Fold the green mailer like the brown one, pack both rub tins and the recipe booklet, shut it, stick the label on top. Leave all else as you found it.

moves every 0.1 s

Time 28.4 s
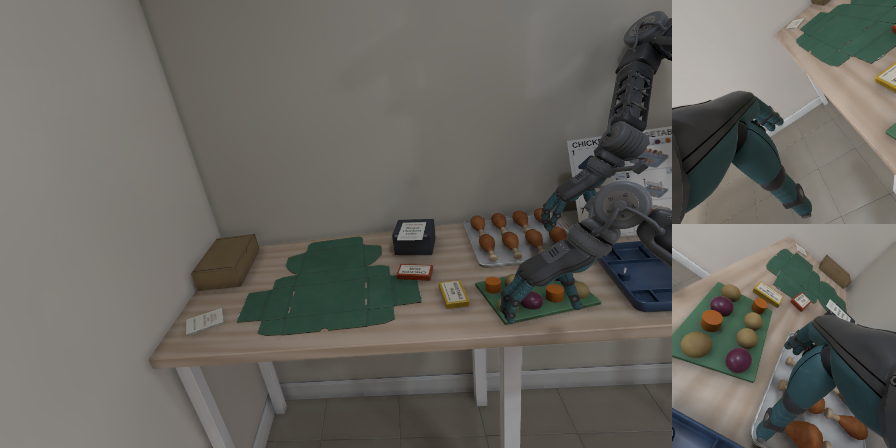C526 R631643486500600500401500511096t515488623i521606624m504606625r487607622e706548545 L573632401500600501599500490096t515512623i521394624m504394625r487393622e651622333

hold
hold
Ri501500500r500489501
Ri502500500m501500500r500458494
Ri502500500m502500500r502437467
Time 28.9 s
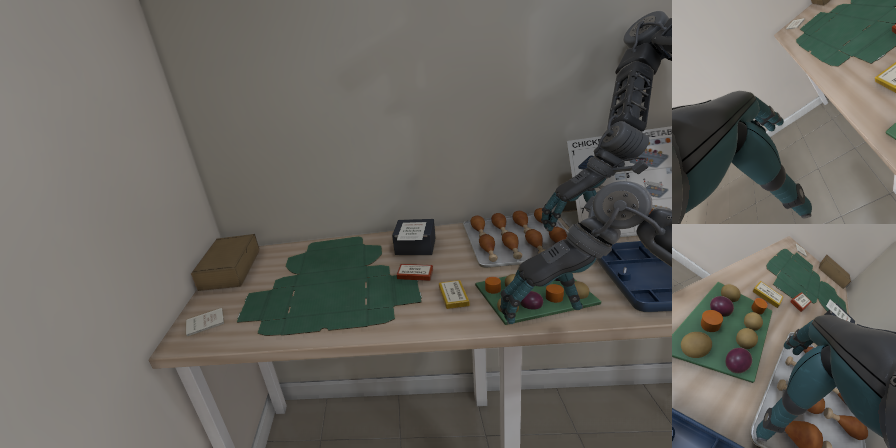C526 R631643486500600500401500511096t515488623i523605624m505606625r487575619e706548545 L573632401500600501599500490096t515512623i521394624m504394625r487393622e651622333

Rm502500500r503451448
Rr502480459
Rr501497480
Rr500499493
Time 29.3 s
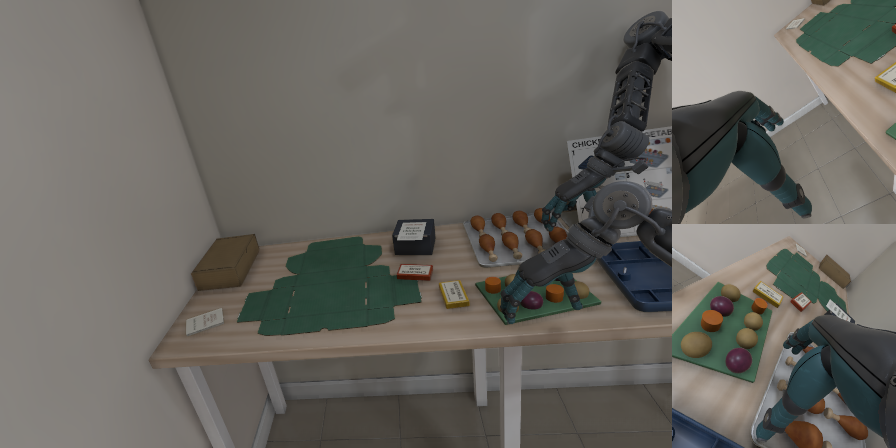C526 R631643486500600500401500511096t515488623i523606624m506606625r490540570e706548545 L573632401500600501599500490096t515512623i521394624m504394625r487393622e651622333

Rr500500495
Lm500502500
Li498500500m500519499r500511501
Li496500500m500544485r500542494
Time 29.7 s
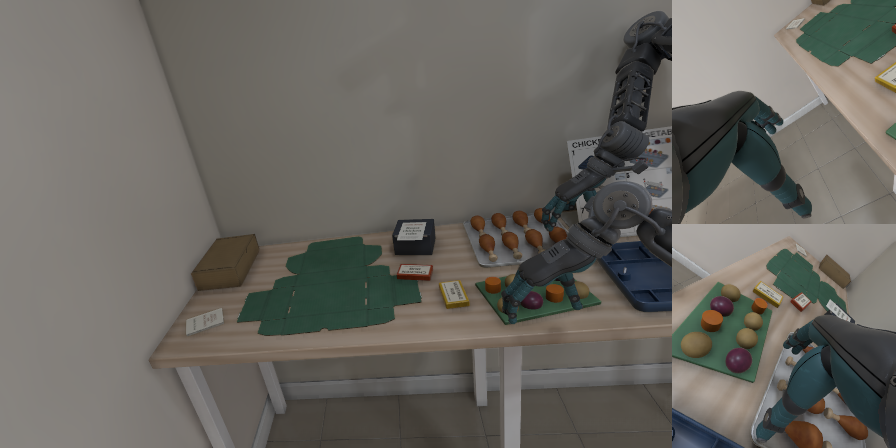C526 R631643486500600500401500511096t515488623i523606624m506606625r490540567e706548545 L573632401500600501599500490096t515512623i520394624m504407625r487401622e651622333

Li495500500m502554462r502563467
Lm502539457r503549448
Li498500500m502516470r502522457
Lr501503478
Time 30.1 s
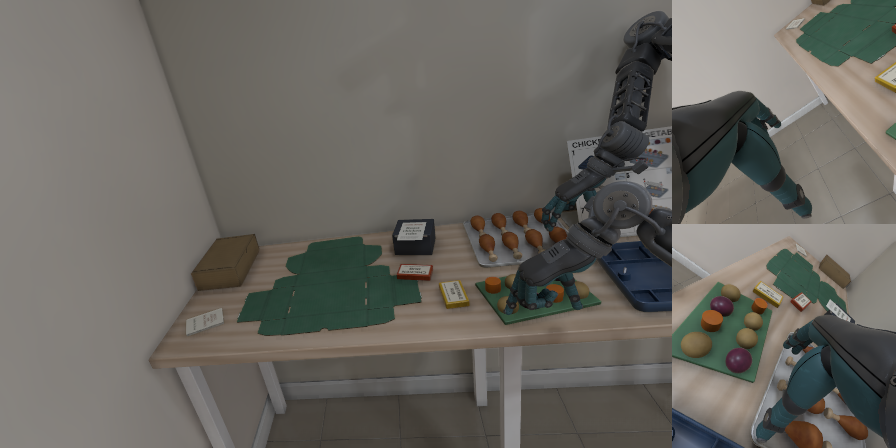C526 R631643486500600500401500511096t515488623i523606624m506606625r490540567e706548545 L573632401500600501599500490071t515512623i516395624m506456579r490461571e651622333

Lm500501494r500500492
Lm500500496r500499496
R500498500 L500498500m500500497
R500491500e500491500 L500491500e500491500
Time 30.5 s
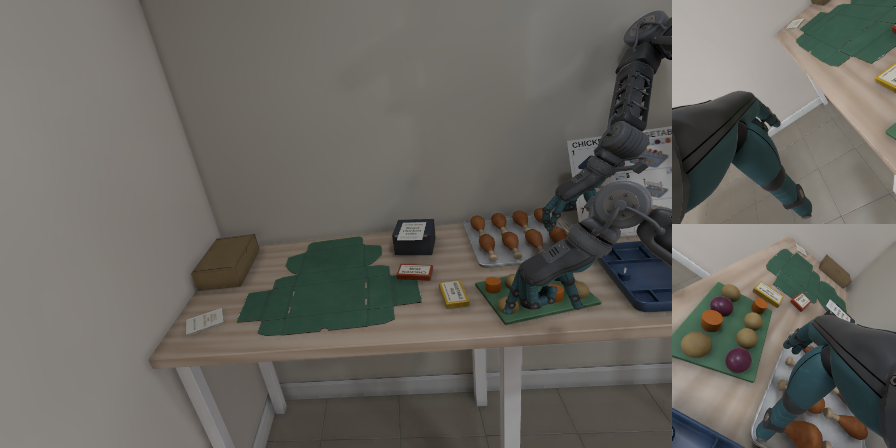C526 R632642486500600500401500511096t515488623i523606624m506606625r490540567e706548545 L573632401500600501599500490072t515512623i515394624m506456575r490460566e651622333

R500483500e500483500 L500483500e500482500
R499475500e500475500 L499475500e500476500
R500472500e499471500 L500472500e498476501
R500473500e499472500 L500473500e498477501
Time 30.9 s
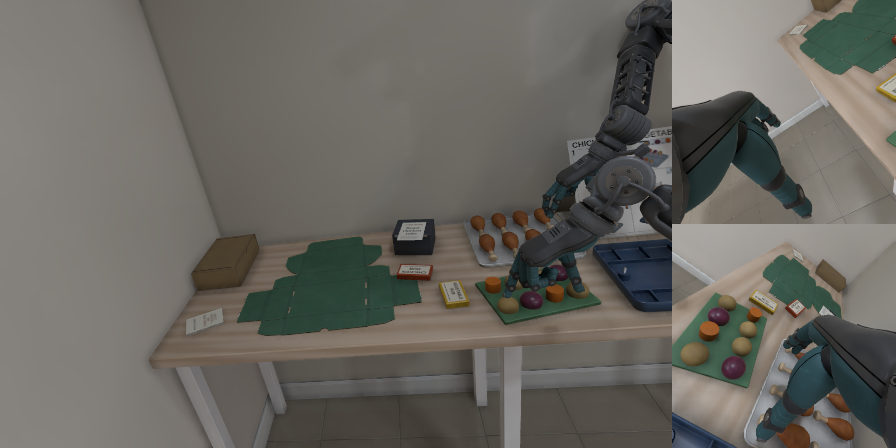C526 R631632486500600500401500511096t515488623i523606624m506606625r490540567e706538545 L573621401500600501599501490072t515512623i515394624m506456574r490460566e651614334

R500477500e500476500 L500477500e499478500
R500480500e500480500 L500480500e500479500
R500480500e500479500 L500479500e500479500
R500481500e501481500 L500481500e501479500
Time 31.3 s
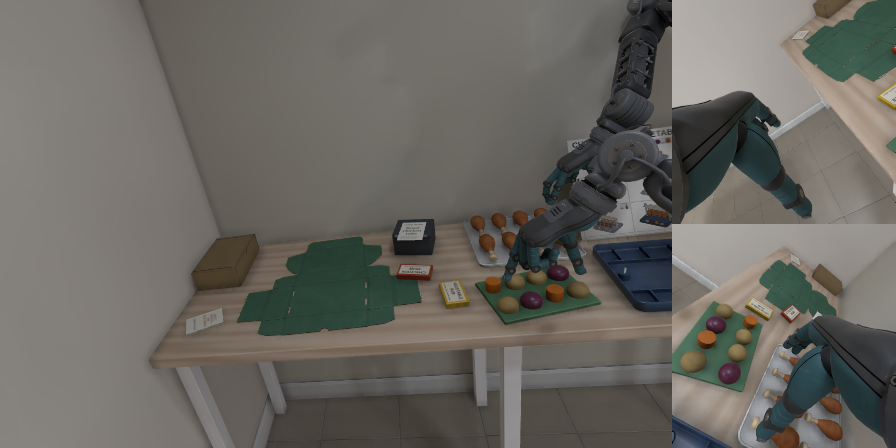C526 R631623486500600500401500511096t515488623i523606624m506606625r490540567e706529545 L573612401500600501599500490072t515512623i515394624m506456574r490460566e650605334

R500486500e502488501 L500486500e503481499
hold
hold
hold
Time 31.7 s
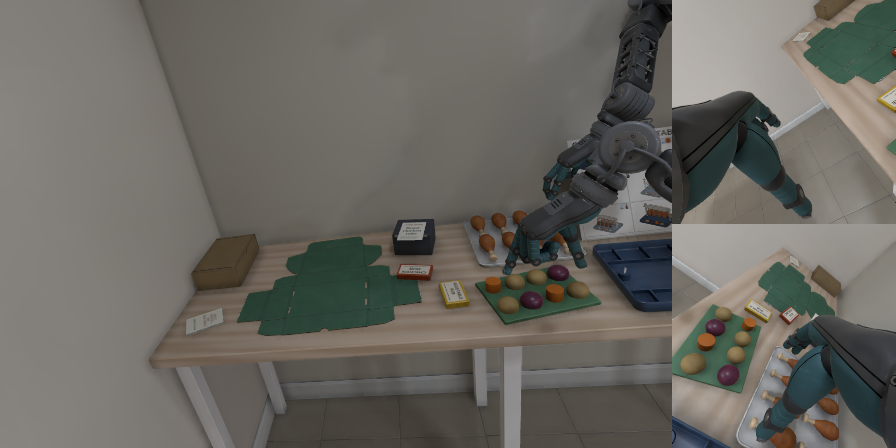C526 R632621486500600500401500511096t515488623i523606624m506606625r490540567e706526545 L573610401500600501599500490072t515512623i515394624m506456574r490460566e651600333

hold
hold
R500506493500507500500t500508501i500489501m500492500 L506507493500507500500t500492502i500507502
R501512486500515500500t500512501i500485501m500488500 L511515486501515501500t500488502i500511502
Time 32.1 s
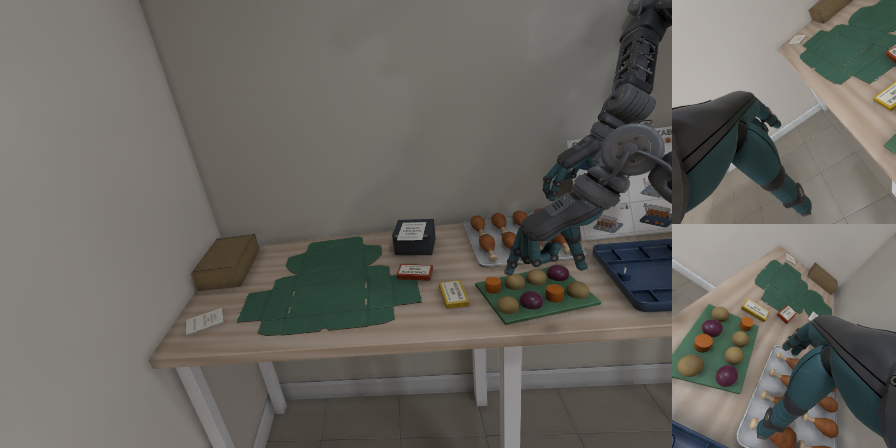C526 R631622485500600500401500517092t515493624i523598626m506601625r490540567e707530545 L574612399500600501599501483065t515508624i515399625m506456574r490460566e652600332

R503515479500519500500t500514501m500488500 L515521479501519501500t500488501i500513501
R503513481500519500500t500505500m500495500 L515520480501519501500t500490498i500511495
R502513483501519500500t500504500m500495500 L514519482501519501500t500491493i500510490
R503514482501519500500t500505500i500497500m500497500r500500499 L515519482501519501500t500489486i501512483
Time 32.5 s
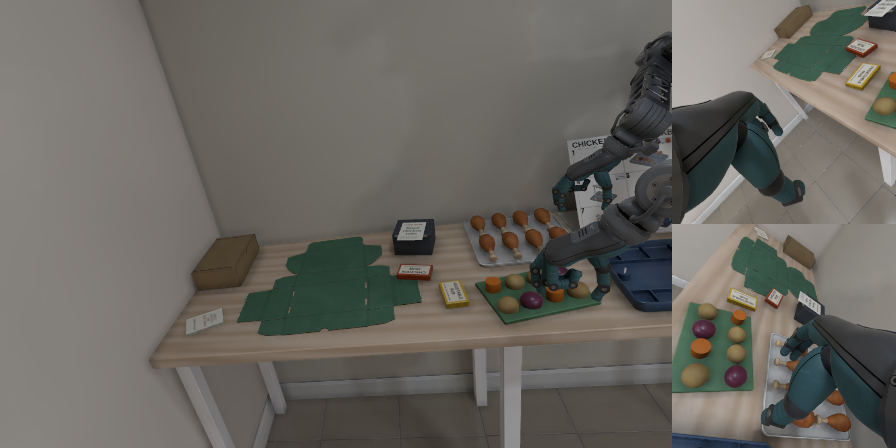C526 R632628477500600500410500543074t515502624i523590625m506592625r490540566e712561539 L580620391498600503590503457041t516493621i516416618m506456574r490460566e660601317

R503515481500519500500t500502500i501499500 L515519481502518501500t501490484i501509487
R502514482500518500500 L514519482502518501500t500496491i500503493
R502514482501518500500i500501500 L514519482501519500500t499499497i499499500
R502514481501519500500 L514519482501519500500t500495498i500504498m500500499r500500499
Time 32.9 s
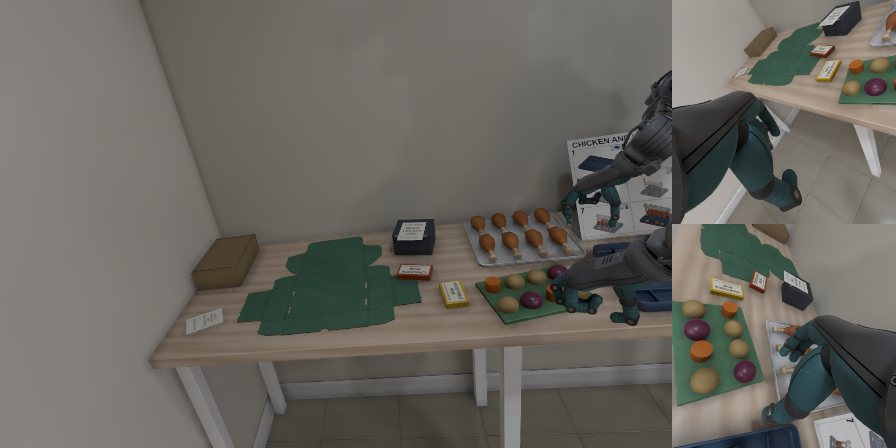C526 R633634470500600500424500565071t515504624i524590625m506591625r490540566e712583526 L585628383498600505576504435031t516486609i516422609m506456574r490460566e667598303

R502514481500519500500 L514519481501518501500t500497498i500502499m500501500r500500501
R502514482500518500500 L514519482502518501500t501495498i501504498m500500499r500500499
R502514482500518500500 L515520482502519500500t500500499i500499500m500500501r500500501
R502514483500517500500e494522468 L514519482502519500500
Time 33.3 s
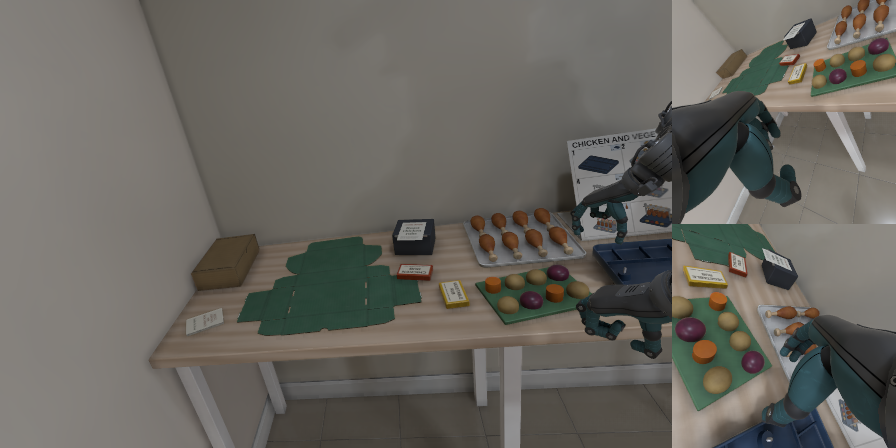C526 R634640462500600499444500583071t515504624i523590625m506591625r490540566e711597511 L591636376498600507557507418026t516481606i516425607m506456574r490460566e671592292

R502509489500511500500 L514520482501519501500
L514519483501519501500i500499501
L515520483501519501500m500500499
L515519482501519501500
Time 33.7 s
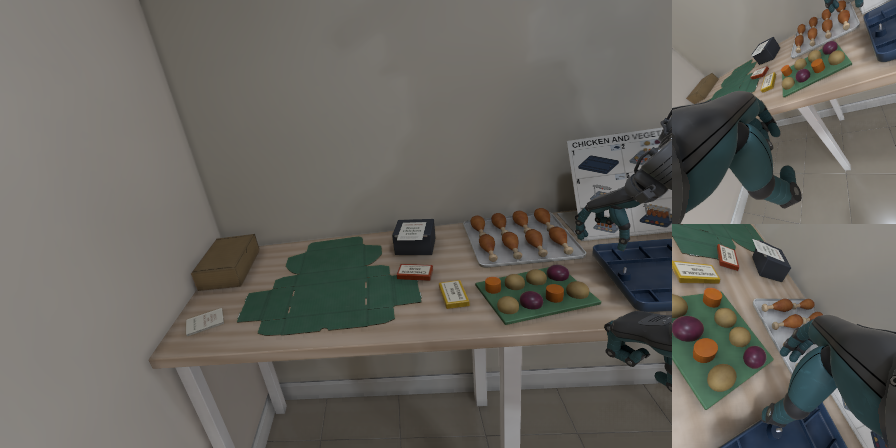C526 R634641460500600500449500586071t515504624i523590625m506591625r490540566e709600506 L597644368499600509533509406027t516482606i516424608m506456574r490460566e672587285

L514519481502519501500
L514519481502519500500
L514519482501518500500
L514519482501518501500
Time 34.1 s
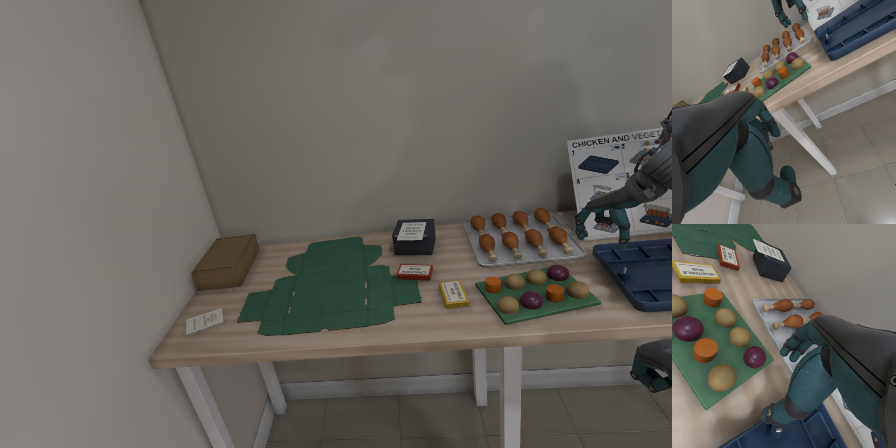C526 R634641460500600500449500586071t515504624i523590625m506591625r490540566e709600506 L602652361501599511508511401027t516482606i516424608m506456574r490460566e673585283

L514519482501519501500
L513518483501518501500
L508511490501512501500
L504504496
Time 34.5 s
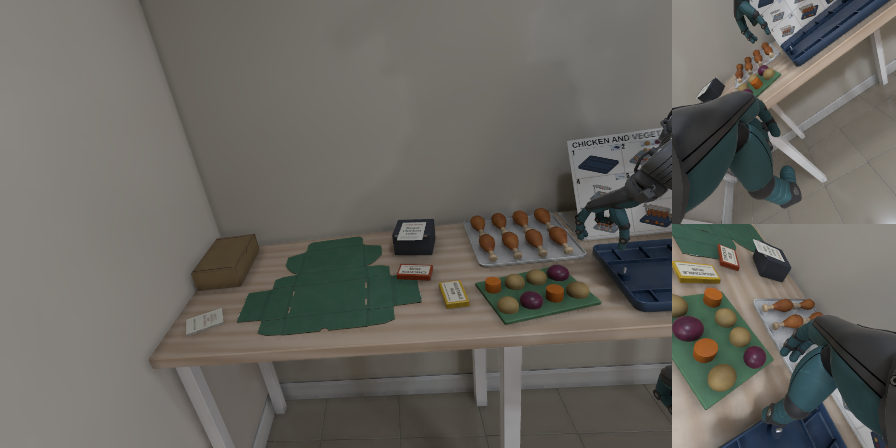C526 R634641460500600500449500586071t515504624i523590625m506591625r490540566e709600506 L606658355501599513487513402027t516482606i516424608m506456574r490460566e673585283

hold
L500500500
hold
B503500498
B508500495
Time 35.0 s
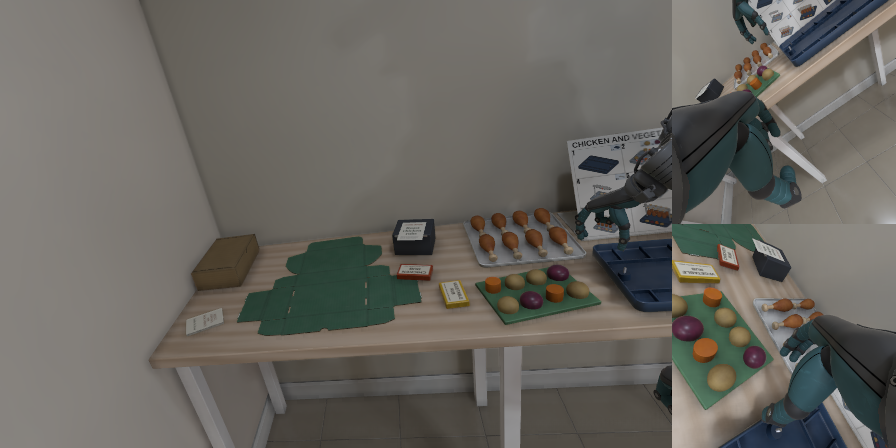C526 R634641461500600500449500586071t515504624i523590625m506591625r490540566e709600506 L606658355501599513487513402027t516482606i516424608m506456574r490460566e673585284

B514500490
B519500486
B525500482
B531501479
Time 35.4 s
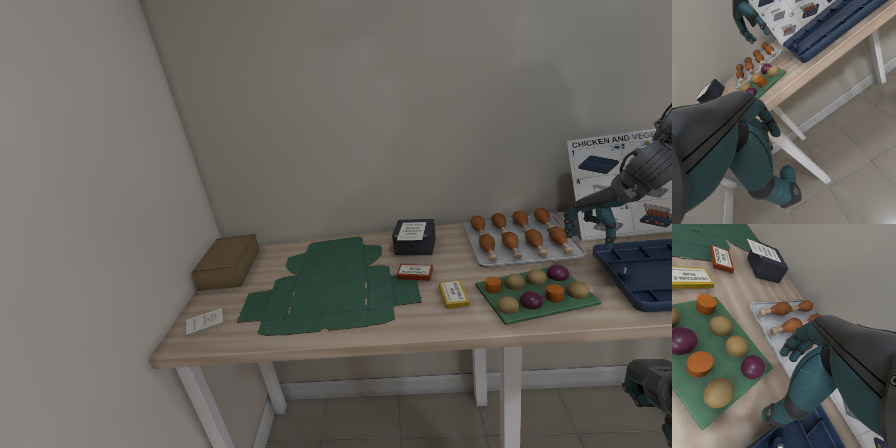C526 R628641465500600500453500588071t515504624i523590625m506591625r490540566e706600507 L596658361502599512483513402027t516482606i516424608m506456574r490460566e661585286

B537502475
B542502471
B546503468
B551505465
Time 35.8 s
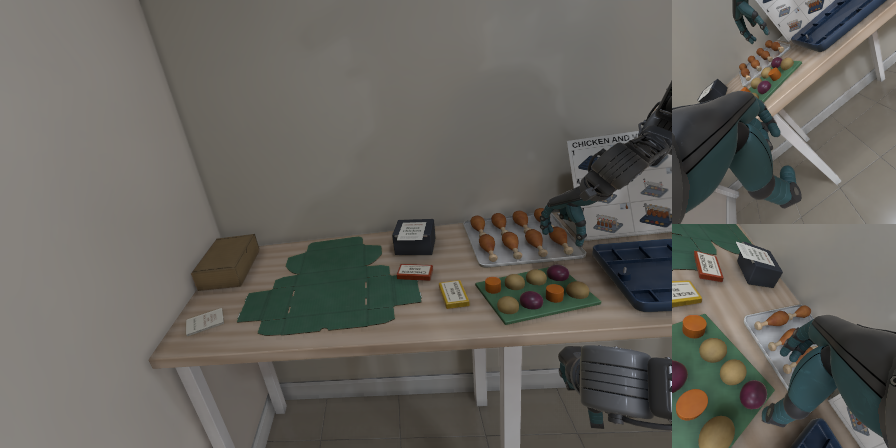C526 R616641473500600500461500592071t515504624i523590625m506591625r490540566e698600508 L575658372503599512475513404027t516482606i516424608m506456574r490460566e635585291

B556507462
B561508459
B564511457
B567514455
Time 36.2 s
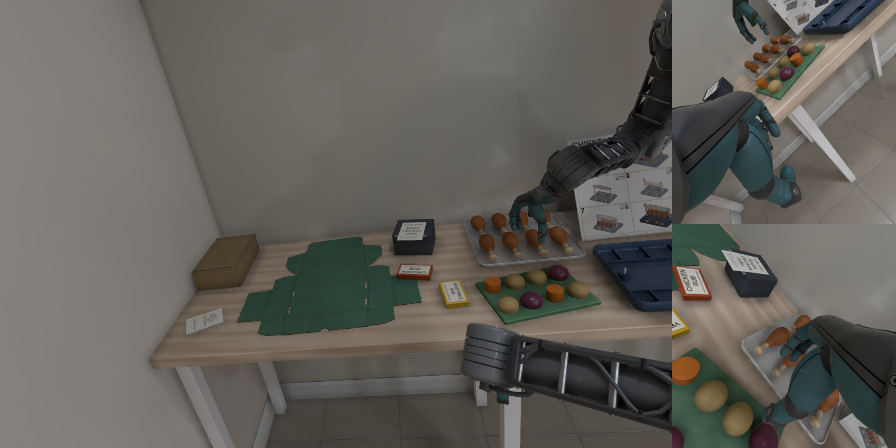C526 R599641483500600500472500596071t515504624i523590625m506591625r490540566e685600508 L546658387504599512464513408027t516482606i516424608m506456574r490460566e598585300

B569516454
B571519452
B572522451
B573525450
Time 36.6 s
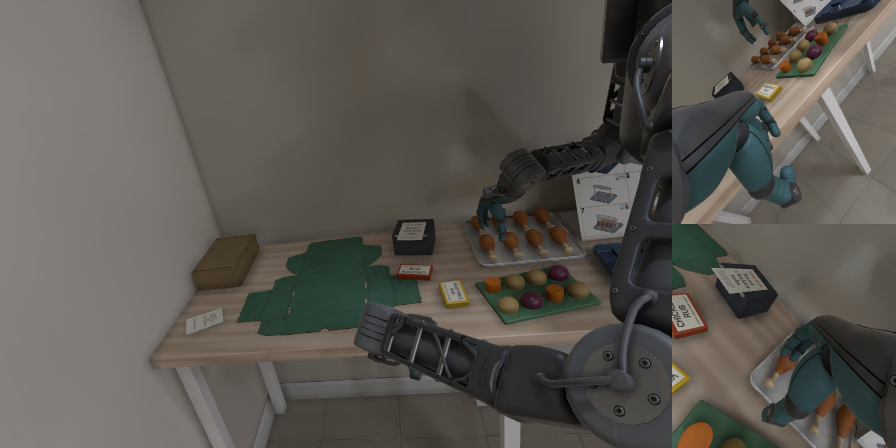C526 R580641493500600499485500599071t515504624i523590625m506591625r490540566e669600507 L514658405506599511451512414027t516482606i516424608m506456574r490460566e555585313

B573528450
B572531450
B570533450
B568535450
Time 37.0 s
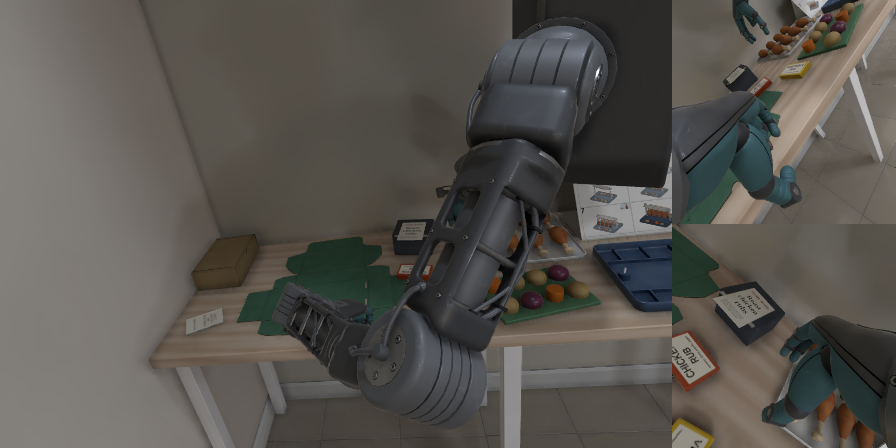C526 R560641502499600500499500600071t515504624i523590625m506591625r490540566e650600504 L483658425507599510439513421027t516482606i516424608m506456574r490460566e510585328

R500500500 B565537451
B562538453
R500500499500501499500 B558538455
B554538456
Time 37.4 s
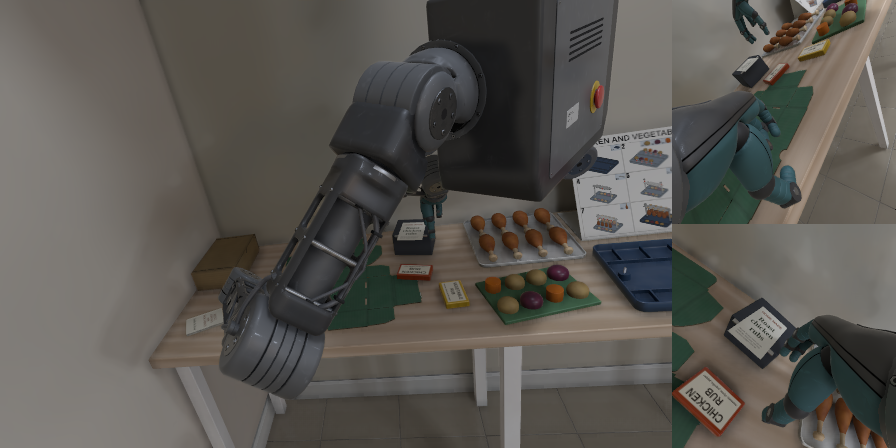C526 R543641509500600500514500599071t515504624i523590625m506591625r490540566e632600499 L456658443509599509429513430027t516482606i516424608m506456574r490460566e469585344

B549538458
B545536461
B541534464
B536533467
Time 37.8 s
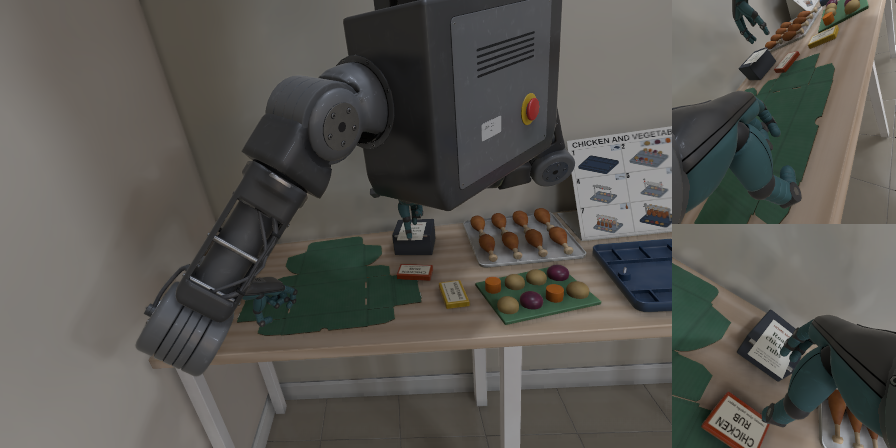C526 R530641514500600500525500597071t515504624i523590625m506591625r490540566e617600494 L437658458510599508422513439027t516482606i516424608m506456574r490460566e437585358

B531531470
B527527474
B523523478
B518520481
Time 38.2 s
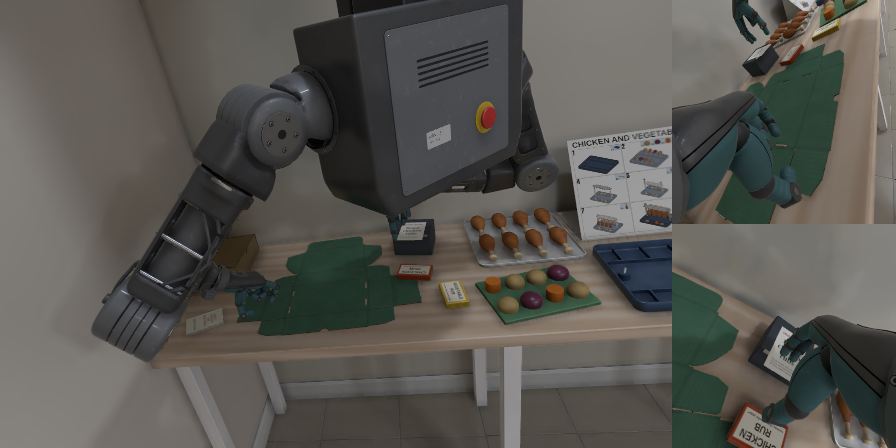C526 R522641516500600500531500595071t515504624i523590625m506591625r490540566e606600489 L424658467510599507418513444027t516482606i516424608m506456574r490460566e417585368

B514516485
B511512489
B507507493
hold
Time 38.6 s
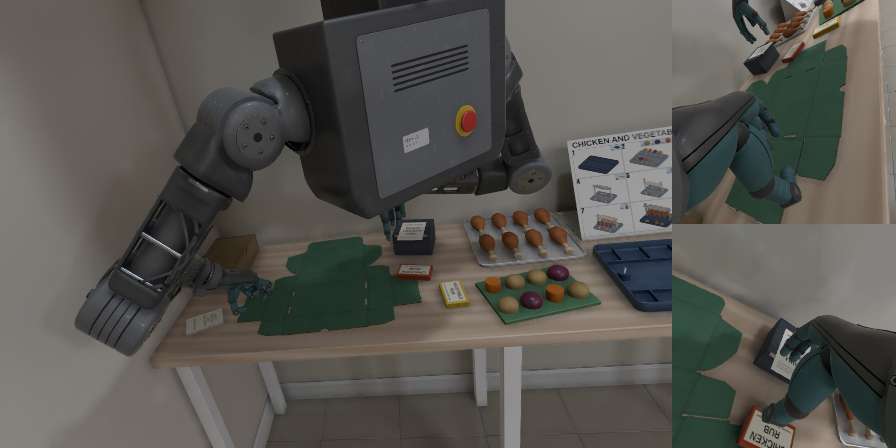C526 R518641516500600500534500594071t515504624i523590625m506591625r490540566e601600487 L420658470510599507416513447027t516482606i516424608m506456574r490460566e408585373

hold
hold
hold
hold
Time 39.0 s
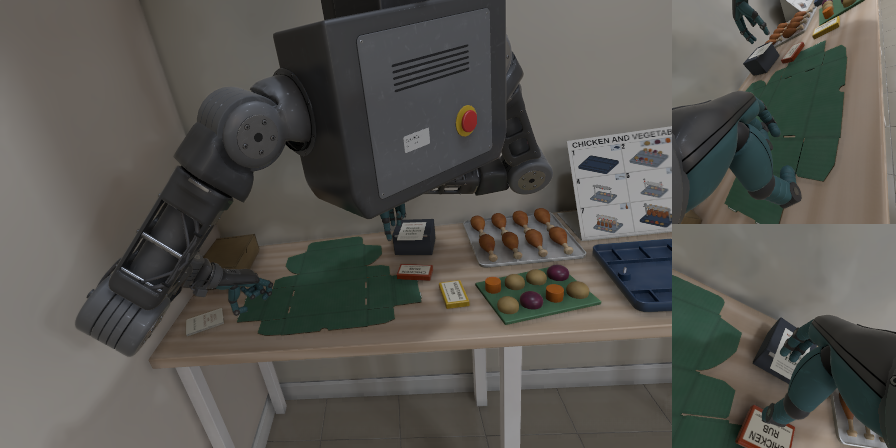C526 R519641516500600500534500594071t515504624i523590625m506591625r490540566e601600487 L420658470510599507416513447027t516482606i516424608m506456574r490460566e408585373

R510516488
R519532477
R524541471
R521539475
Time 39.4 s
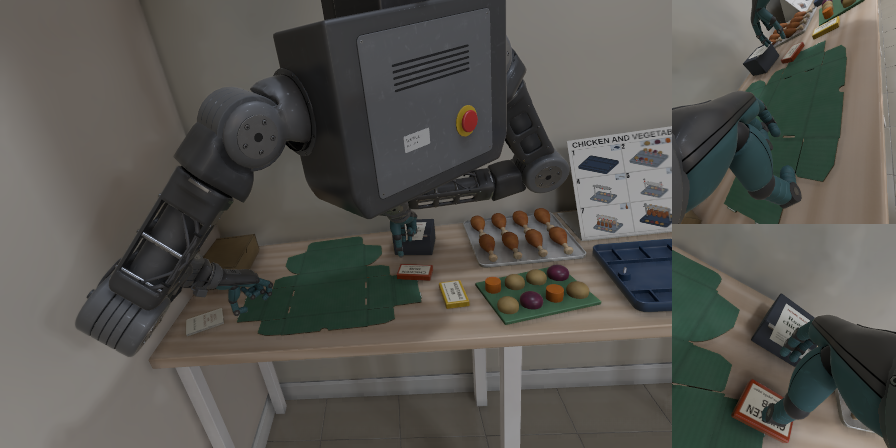C526 R526653507500600500534500594071t515504624i523590625m506591625r490540566e607599482 L420658470511599507416513447027t516482606i516424608m506456574r490460566e408585373

R515536482e511496491
R509534488e504499495
R504531496
R501527498
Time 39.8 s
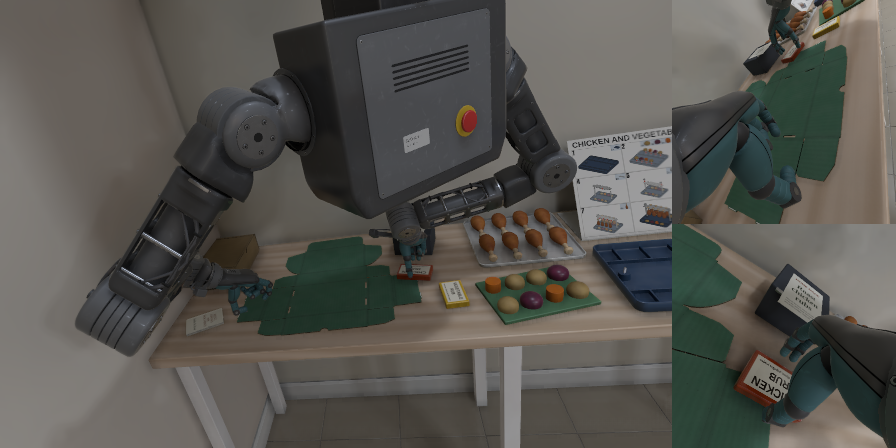C526 R529667503500600500534500594071t515504624i523590625m506591625r490540566e610598479 L420658470510599507416513447027t516482606i516424608m506456574r490460566e408585373

R500517500
hold
hold
hold
Rt500506500i500494500m500494500
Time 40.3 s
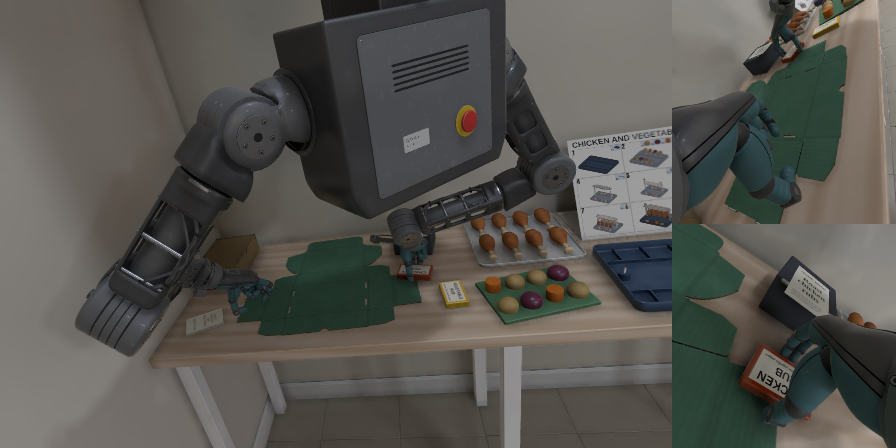C526 R529670503500600500534500594071t515504624i523590625m506591625r490540566e609599478 L420658470510599507416513447027t516482606i516424608m506456574r490460566e408585373

Rt500512500i500488500m500488500
R500500500t500512500i500488500m500488500
Rt500503500i500499500m500499500
Rt501516498i499494499m500496498r500500499
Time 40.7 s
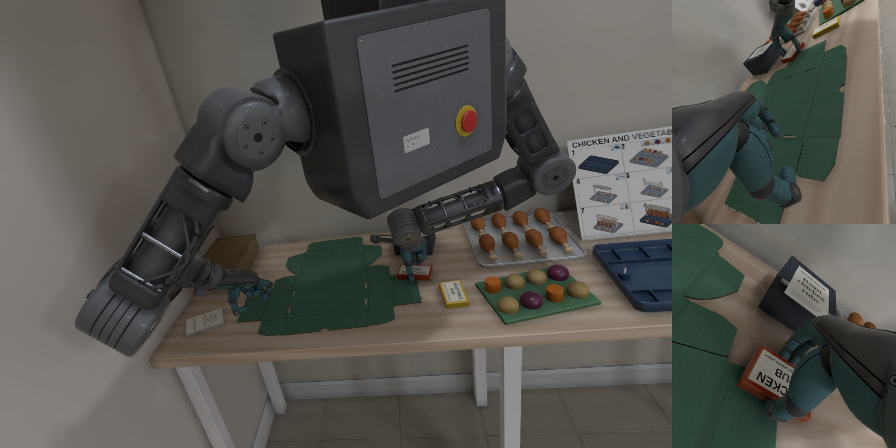C526 R529670503500600500534500594056t515510625i524581625m506582626r490540566e609599478 L420658470510599507416513447027t516482606i516424608m506456574r490460566e408585373

Rt502530495i499487499m500489497r500500497
Rt503536491i499482497m500483495
Rm500483496r500500497
Rt503537490i498478496m499480495r500500497
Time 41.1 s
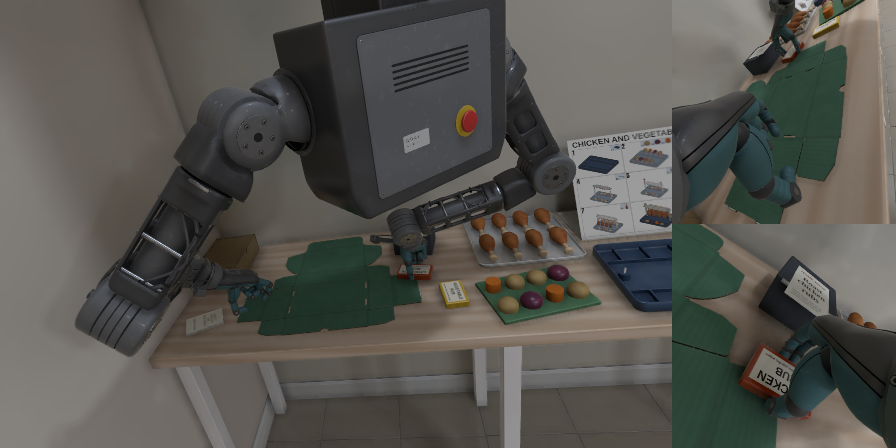C526 R529670503500600500534500594053t515514624i524582625m507582625r490540562e609599478 L420658470510599507416513447027t516482606i516424608m506456574r490460566e408585373

hold
Rr500501497
hold
R500498500t503535491i499480497m500482496r500501497
